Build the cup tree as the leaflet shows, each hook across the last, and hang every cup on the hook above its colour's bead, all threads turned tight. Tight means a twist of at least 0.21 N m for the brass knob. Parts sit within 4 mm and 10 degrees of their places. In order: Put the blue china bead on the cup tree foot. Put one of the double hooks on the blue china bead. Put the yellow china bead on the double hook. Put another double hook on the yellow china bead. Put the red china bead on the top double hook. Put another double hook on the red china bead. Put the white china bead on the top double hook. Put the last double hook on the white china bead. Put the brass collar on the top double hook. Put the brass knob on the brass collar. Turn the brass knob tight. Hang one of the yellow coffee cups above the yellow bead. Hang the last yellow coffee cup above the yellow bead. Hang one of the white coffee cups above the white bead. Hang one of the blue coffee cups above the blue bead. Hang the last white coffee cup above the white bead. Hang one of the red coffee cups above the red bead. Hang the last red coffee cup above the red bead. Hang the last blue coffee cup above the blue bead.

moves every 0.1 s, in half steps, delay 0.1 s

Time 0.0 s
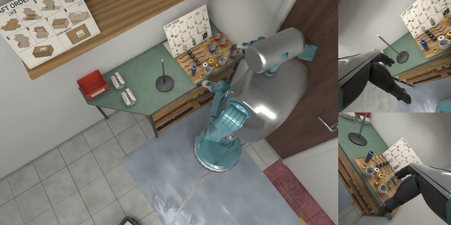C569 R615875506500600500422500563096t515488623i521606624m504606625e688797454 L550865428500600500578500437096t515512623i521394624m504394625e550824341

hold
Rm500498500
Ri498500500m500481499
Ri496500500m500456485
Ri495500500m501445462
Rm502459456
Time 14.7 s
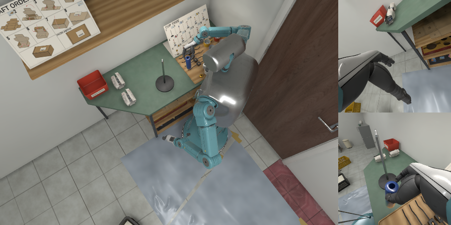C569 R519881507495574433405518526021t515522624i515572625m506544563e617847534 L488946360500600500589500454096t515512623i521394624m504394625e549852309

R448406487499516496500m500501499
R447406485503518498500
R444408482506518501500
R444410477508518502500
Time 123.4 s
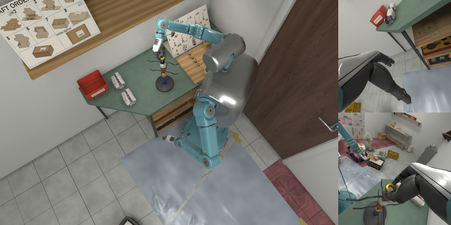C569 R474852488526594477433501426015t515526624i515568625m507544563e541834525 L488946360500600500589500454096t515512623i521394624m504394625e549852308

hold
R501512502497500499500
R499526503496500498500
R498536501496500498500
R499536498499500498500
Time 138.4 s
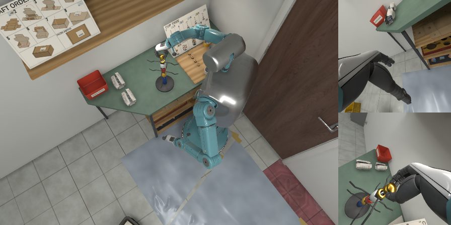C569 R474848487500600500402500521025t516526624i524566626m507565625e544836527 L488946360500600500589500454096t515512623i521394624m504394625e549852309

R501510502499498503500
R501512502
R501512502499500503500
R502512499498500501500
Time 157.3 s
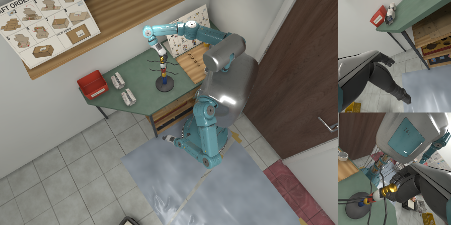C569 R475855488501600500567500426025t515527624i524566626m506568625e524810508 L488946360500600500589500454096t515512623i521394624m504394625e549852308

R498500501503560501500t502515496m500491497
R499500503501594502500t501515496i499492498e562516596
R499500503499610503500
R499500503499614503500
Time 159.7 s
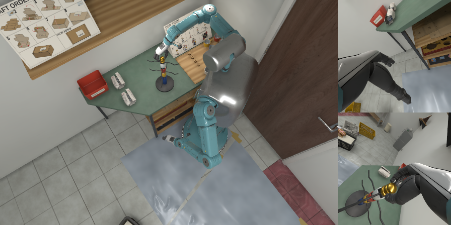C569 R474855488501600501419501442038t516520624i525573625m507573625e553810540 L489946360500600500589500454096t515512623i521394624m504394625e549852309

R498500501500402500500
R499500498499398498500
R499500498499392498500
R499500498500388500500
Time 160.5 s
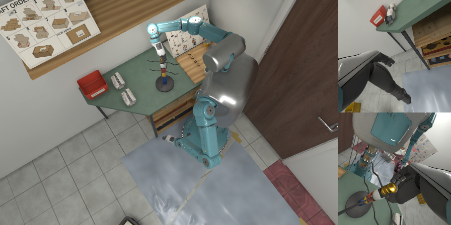C569 R474855487500600500555500417029t516525625i524569625m507569625e526811513 L488946360500600500589500454096t515512623i521394624m504394625e549852308

R500498500503466498500t499505500i500495500m500495500
Rt499501499i500495500m500495500
Rt499504499i500499500m500499500
R499502503t500510498i499496499m499497499
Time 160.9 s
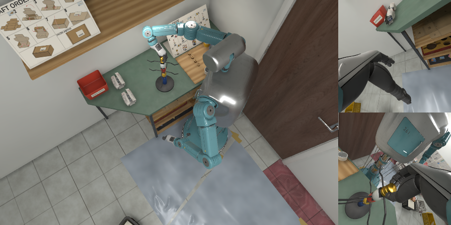C569 R474855487501600500567500426027t516525625i524567626m507566626e523809508 L489946360500600500589500454096t515512623i521394624m504394625e549852308

R499502503501518502500t501516496i499494498m499494497
R499502503501558502500t501518495i499492498m499492497e537506566
R499502503501594502500
R501502502499610503500i499491497m500492497
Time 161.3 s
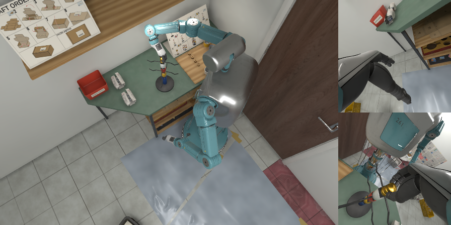C569 R474855487500600502537502407024t515527624i524567626m506566625e530811519 L488946360500600500589500454096t515512623i521394624m504394625e549852309

R501502502499614503500e584512596
R499502503498614501500
R498502501498612501500
R498500501499606503500e564474549
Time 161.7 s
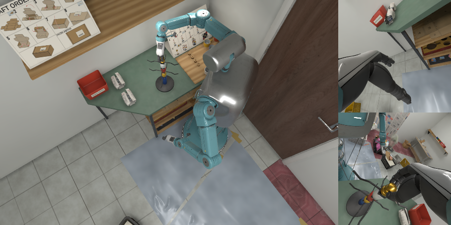C569 R474855487501600502458502409024t515527624i525566625m506566625e547812536 L489946360500600500589500454096t515512623i521394624m504394625e549852309

R500500500499600503500
R500500500499594503500
R500500500498592501500e516496509
R500502500498596501500t503517495e496526498
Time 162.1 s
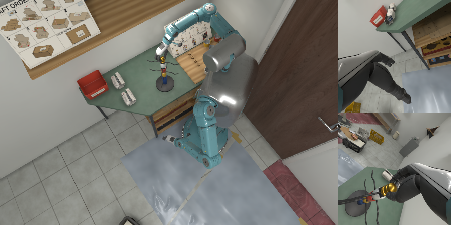C569 R474855487500600502410501457024t514527624i525566625m506566625e554806541 L488946360500600500589500454096t515512623i521394624m504394625e549852309

R498502501498604501500
R498500501499610503500
R497500499499614503500
R498500501499590503500t502509498i499496499m500496499
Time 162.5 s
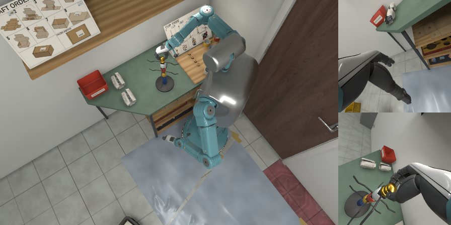C569 R474855487500600501405500531024t515527624i525566625m506566625e546809535 L489946360500600500589500454096t515512623i521394624m504394625e549852308

R499502503501546502500t500501500i500501500m500501500
R499502503500490500500t500499500
R499502503502436499500t500499500i500502500m500502500
R499504503501402497500t500499500i500502500m500502500e557500541
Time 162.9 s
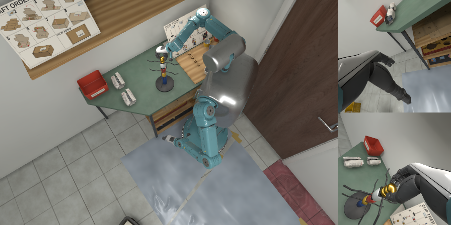C569 R474855487500600501405499531028t515524625i525568625m506567625e546810536 L488946360500600500589500454096t515512623i521394624m504394625e549852308

R501502502499392498500t500498500i500503500m500503500
R500498500500394500500t500495500i500505500m500505500e541492525
R500498500500400500500t500496500
R498498501500404500500i499502500
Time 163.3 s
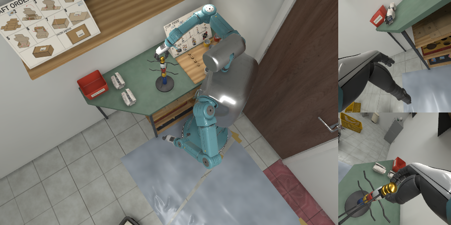C569 R475855488500600502409501458037t515521625i525573625m506572625e554809541 L488946360500600500589500454096t515512623i521394624m504394625e549852309

R498500501499404498500
R497500499500402500500
R499500498500398500500
R499500498500392500500
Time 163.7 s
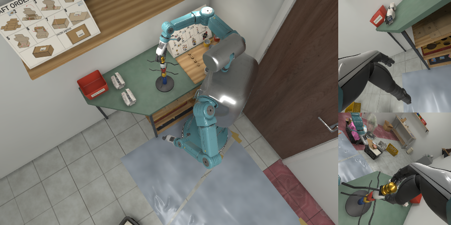C569 R474855488500600502458501409038t515520625i524573625m506573625e548814536 L488946360500600500589500454096t515512623i521394624m504394625e549852309

R499500498500388500500e418496432
R500500500502386499500t500503500m500499500
R500498500502386499500t500507500i500496500m500495500e415474403
R500500500502388499500
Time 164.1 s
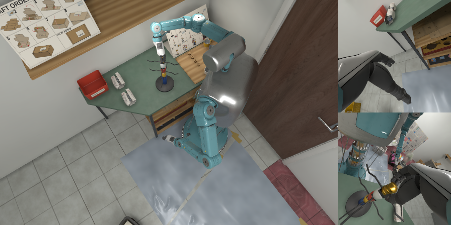C569 R474855488499600500536500407034t515523625i524572625m506572625e531812520 L488946360500600500589500454096t515512623i521394624m504394625e549852309

R500498500503420501500t500506500i500496500m500495500
R500500500504464499500t500505500i500496500m500495500
Rt500501499i500496500m500495500
R501500502t500503499i500501500m500499499
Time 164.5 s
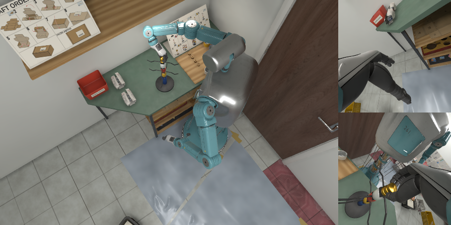C569 R474855487499600500567501426027t515526625i524568625m506567626e524810509 L488946360500600500589500454096t515512623i521394624m504394625e549852309

R501500502502500499500t500509497i500498499m500496498
R499500503t501516497i499496499m500494498
Rt502518495i499493498m500492497
hold
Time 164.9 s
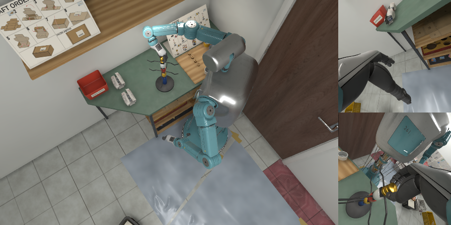C569 R474855488500600501567501426025t515528624i524568625m506568626e524809509 L488946360500600500589500454096t515512623i521394624m504394625e549852309

R501500502501512502500m500491497
R501500502501552502500
R501500502499592503500e563510597
R501500502498610501500
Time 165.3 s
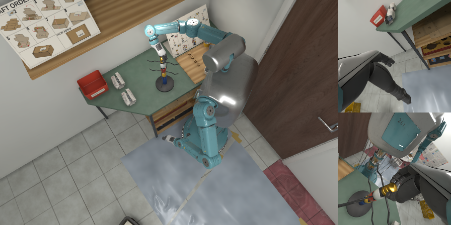C569 R474855488499600502538502408024t515528624i524568625m506568625e530811519 L488946360500600500589500454096t515512623i521394624m504394625e549852309

R501500502498614501500
R500500500498614501500
R500498500497612502500e578490566
R498500501497604502500
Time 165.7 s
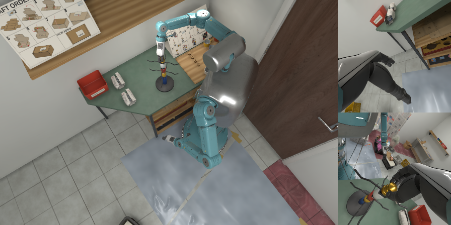C569 R474855488500600502460502408025t516528624i524568625m507568626e547811536 L489946360500600500589500454096t515512623i521394624m504394625e549852309

R498500501498598504500
R498498501499594503500
R500500500498590501500e516484509
R498500501498592501500e500516500
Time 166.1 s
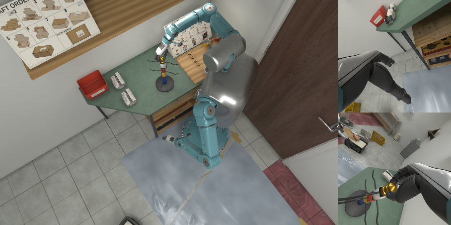C569 R475855488500600502411501454025t516528624i524568625m507568626e554807541 L489946360500600500589500454096t515512623i521394624m504394625e549852309

R498500501497600502500
R498500501499606503500t500515496
R497498502499610503500
R497498502499600503500t500510498i499495499m500494498
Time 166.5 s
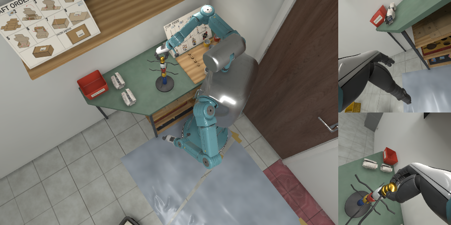C569 R475855487500600501403500525025t516528624i524568625m507567626e547809536 L489946360500600500589500454096t515512623i521394624m504394625e549852308

R497498502499560503500t500503500i500499500m500499500
R498498501498508501500t501500500i500501500m500501500
R499498503499450498500t501500499i500503500m500502500
R501500502501410497500t501500499i500503500m500503500
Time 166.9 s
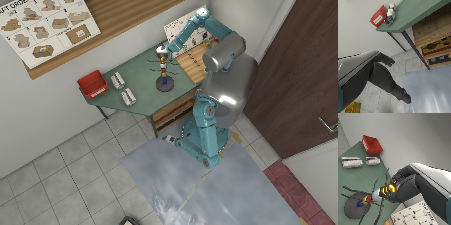C569 R474855487500600500407499536028t516525625i524568625m507568626e545810535 L488946360500600500589500454096t515512623i521394624m504394625e549852309

R500502500500392500500t500499499i500504500m500503500e557500539
R500500500500392500500t499495500i500504500m500505500
R498498501498398501500i500502500e528492517
R498498501498402501500
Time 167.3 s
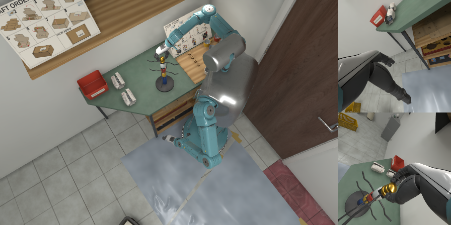C569 R475855488500600501407501463036t516522624i524573625m507573626e554809541 L488946360500600500589500454096t515512623i521394624m504394625e549852309

R498498501498404501500
R497500499500404500500
R497500499500400500500t499500500m500499499
R499500498500394500500
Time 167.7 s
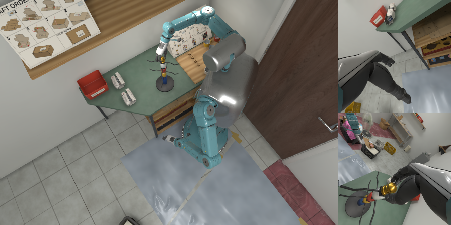C569 R474855488500600501452500412038t516520624i524573625m507574625e549813537 L488946360500600500589500454096t515512623i521394624m504394625e549852309

R501500497500388500500
R501500497502386499500e415486420
R500500500502386499500t500505500i500497500m500496500
R498500501503388501500
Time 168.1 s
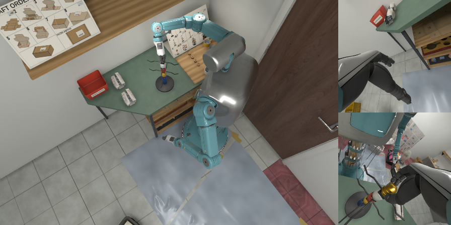C569 R474855488500600500531500405036t515521624i524572625m507572625e532812522 L488946360500600500589500454096t515512623i521394624m504394625e549852309

R500500500503408501500t500505500i500497500m500496500
R500498500503450501500t500504500i500497500m500496500
Rt500499500i500497501m500496501
Ri500497501m500496501
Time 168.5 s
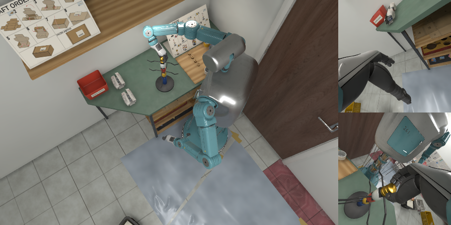C569 R474855487499600499567500426028t515524625i524568625m507567625e524810509 L488946360500600500589500454096t515512623i521394624m504394625e549852309

Ri500496500m500501500
R501502502503504501500i500494500
R499502503502540499500t500501500i500498500m500498500e526500543
R499502503500582500500t500507499i499497499m500495499
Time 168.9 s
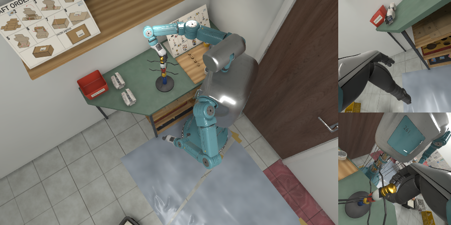C569 R474855487500600501559501419028t515523624i525565626m507567625e526810513 L488946359500600500589500454096t515512623i521394624m504394625e549852309

R499502503498608501500t501512498i498494498m499492498
R499500503498614501500t501516496i498492497m499490496e583512598
R498500504498614501500
R498500504498614501500i499492497
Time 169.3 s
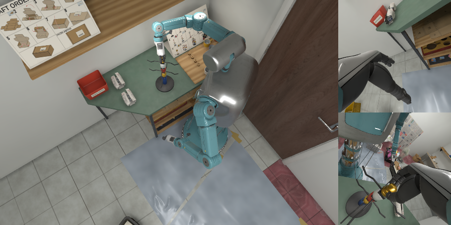C569 R475855487500600501485501401024t515527624i524565625m506566625e542812532 L488946360500600500589500454096t515512623i521394624m504394625e549852309

R499500503498608501500e570482554
R499500503498600501500
R499500503498594501500
R499500503498592501500
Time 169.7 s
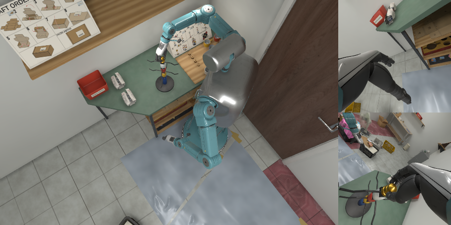C569 R474855487500600501423501436024t515527624i524565625m506566625e553807540 L488946360500600500589500454096t515512623i521394624m504394625e549852308

R499500503498592501500e508506504
R499500503499598503500e487526492
R499500503499606503500
R499500503499610503500
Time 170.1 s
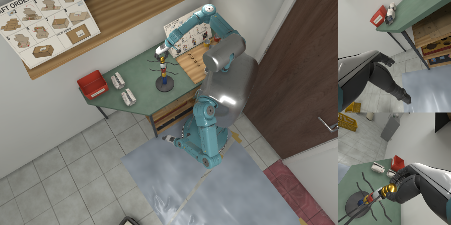C569 R474855487500600500400500500024t516527624i524565625m506566625e551809539 L488946360500600500589500454096t515512623i521394624m504394625e549852309

R499500503501606502500t500511497i499493498m500493497
R499500503501572502500t500504499i499498499m500497499
R499502503502526499500t499500500i500501500m500501500
R499502503501466497500t500499500i500502500m500502500e521494517
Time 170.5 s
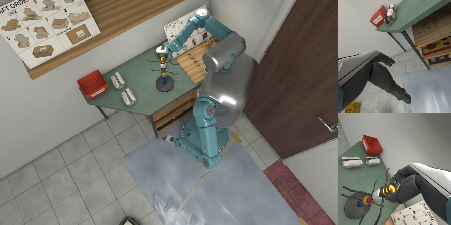C569 R474855487500600501413499549026t515525624i524566625m506566625e542810533 L488946360500600500589500454096t515512623i521394624m504394625e549852309

R501502502501418497500t500499500i500502500m500502500
R502502503500394500500t500499500i500503500m500503500
R500502500499390498500t500496500i500506500m500506500
R499500498499394498500i500506500e529490519
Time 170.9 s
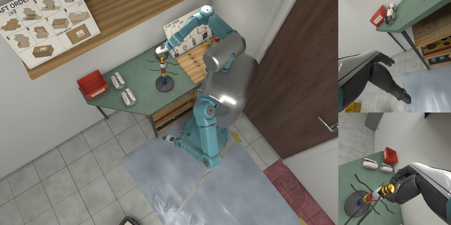C569 R475856488501600502401502486032t516523624i525570625m506570625e552810540 L488946360500600500589500454096t515512623i521394624m504394625e549852309

R499496498498400501500t500497500i499504500
R498496501498406501500
R498498501497404499500
R500500500499400498500i500499500
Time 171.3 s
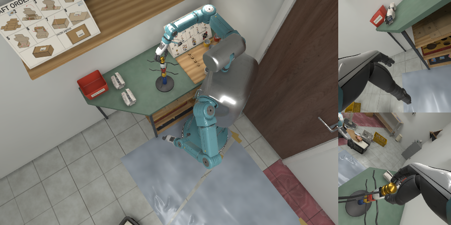C569 R474855488501600502433502425038t515520624i524574625m506574625e551811539 L489946360500600500589500454096t515512623i521394624m504394625e549852309

R499500498500396500500
R499500498500390500500
R499500498499388498500e417496423
R499500498499386498500t500503500i500498500m500496500e418476410
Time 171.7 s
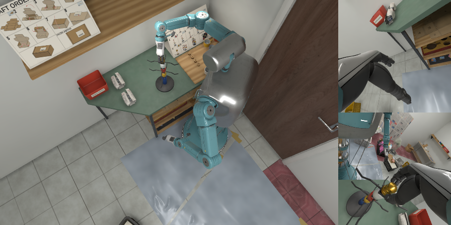C569 R474855488500600501505501400038t515520624i524573625m506574625e537814527 L488946360500600500589500454096t515512623i521394624m504394625e549852309

R500500500502386499500t500505500i500496500m500495500
R500498500503398501500m500495500
R502498499502438499500t500504500i500496500m500495500
R501500502503476501500t500504500i500496500m500495500
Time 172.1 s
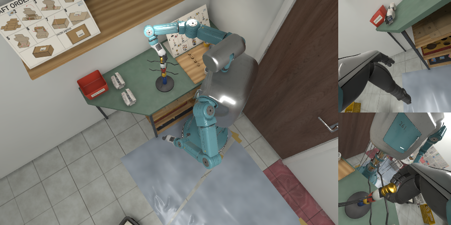C569 R474855487500600500565499424029t516524624i524569625m506568625e524810509 L488946359500600500589500454096t515512623i521394624m504394625e549852308

Rt499499500m500495500
R499500503503500501500i500496501m500499500
Rt500505499i500499500m500497499
Rt501512498i499497499m500495498
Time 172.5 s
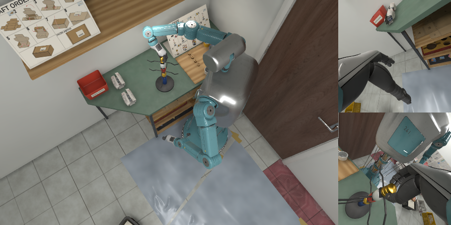C569 R474855487500600501567500426027t515524624i524566626m506566626e524809508 L489946360500600500589500454096t515512623i521394624m504394625e549852308

R498502504501524502500t501517496i499494498m500492497
R499502503501562502500i499493498m500492496e539508568
R499502503500590500500t501515496i499492498m500490496
R501502502500598500500
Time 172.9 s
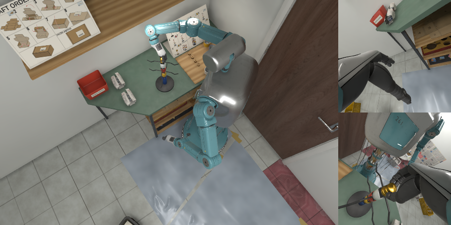C569 R474855487500600502536502407024t515527624i524567625m506566625e530811519 L489946360500600500589500454096t515512623i521394624m504394625e549852308

R500502500498598501500e573512583
R498502501499598503500
R498502501499598503500e571492563
R498502501498598501500
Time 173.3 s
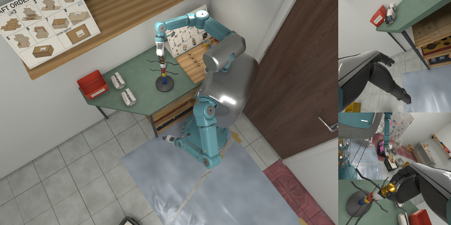C569 R474855487500600502468502405024t515527624i524566625m507566625e545811534 L489946360500600500589500454096t515512623i521394624m504394625e549852309

R498502501498598501500
R498502501499596503500
R500502500499592503500
R500502500499590503500e508490504
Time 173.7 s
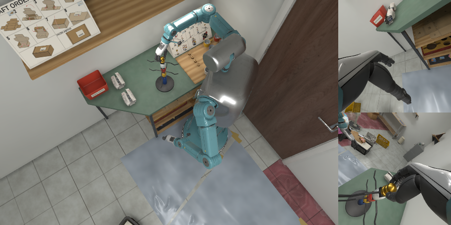C569 R474855487500600502415502447024t515526624i524566625m507566625e553806540 L489946360500600500589500454096t515512623i521394624m504394625e549852309

R497502499498584501500
R497500499498570501500
R497500499499558503500
R497500499499552503500
